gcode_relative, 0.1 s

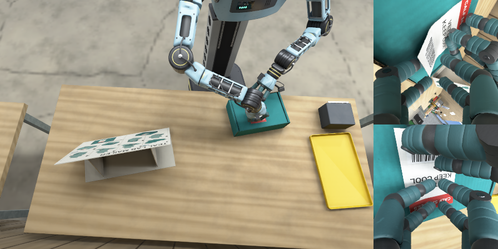R 502 -17 879, 0 38 -92, 0 92 38, 2, tips 19 -8 130, 19 11 131, -19 11 131, -19 -8 130. L 430 -24 893, 51 -63 -58, 70 -9 71, 14, tips 19 14 131, 19 -16 131, -19 -13 131, -19 13 130. Base. Camera 815 -408 1857, -32 6 -95, 18 98 0

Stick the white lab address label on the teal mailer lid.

T1 G91 G1 X0.0 Y0.0 Z0.0 A0.0 B0.0 C0.0 S19.1
T1 M100 (ring) 0.0 -1.0 0.0
T2 G91 G1 X0.0 Y0.0 Z0.0 A0.0 B0.0 C0.0 S15.0
T2 M100 (middle) 0.0 -0.4 1.0
T2 M100 (ring) 0.0 0.1 1.1
